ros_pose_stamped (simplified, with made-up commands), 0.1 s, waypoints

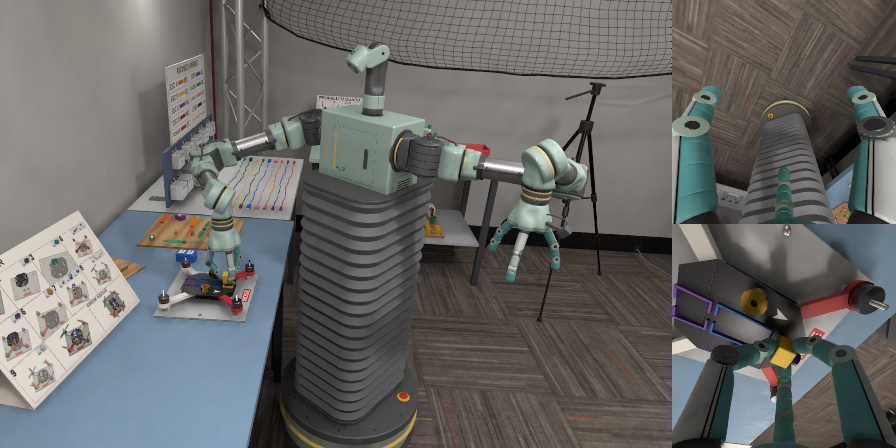R 473 -140 68, 0 10 -100, -63 78 7, 22, tips 0 -18 146, 17 10 146, -17 10 146. L 204 579 304, 0 0 -100, 99 15 0, 142, tips 0 82 147, 71 -41 147, -71 -41 147. Base. Camera 1245 873 810, -71 -57 -41, -65 76 6
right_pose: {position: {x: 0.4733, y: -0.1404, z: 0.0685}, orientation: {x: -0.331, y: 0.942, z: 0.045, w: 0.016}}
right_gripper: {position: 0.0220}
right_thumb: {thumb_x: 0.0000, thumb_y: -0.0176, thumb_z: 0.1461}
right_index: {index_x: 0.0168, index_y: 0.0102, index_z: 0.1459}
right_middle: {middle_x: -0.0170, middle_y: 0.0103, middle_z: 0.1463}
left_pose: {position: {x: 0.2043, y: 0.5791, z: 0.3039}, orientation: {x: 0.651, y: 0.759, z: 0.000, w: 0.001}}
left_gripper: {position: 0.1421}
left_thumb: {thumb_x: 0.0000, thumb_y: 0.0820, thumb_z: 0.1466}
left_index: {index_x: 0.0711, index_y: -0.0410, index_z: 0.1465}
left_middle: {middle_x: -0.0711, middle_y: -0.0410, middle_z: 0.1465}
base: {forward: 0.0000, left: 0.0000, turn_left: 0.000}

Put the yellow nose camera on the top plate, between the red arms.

right_pose: {position: {x: 0.4742, y: -0.1334, z: 0.0651}, orientation: {x: -0.331, y: 0.944, z: 0.004, w: -0.001}}
right_gripper: {position: 0.0079}
right_thumb: {thumb_x: 0.0000, thumb_y: -0.0023, thumb_z: 0.1385}
right_index: {index_x: -0.0043, index_y: -0.0005, index_z: 0.1330}
right_middle: {middle_x: 0.0066, middle_y: -0.0010, middle_z: 0.1326}
left_pose: {position: {x: 0.2046, y: 0.5788, z: 0.3040}, orientation: {x: 0.654, y: 0.757, z: 0.001, w: 0.001}}
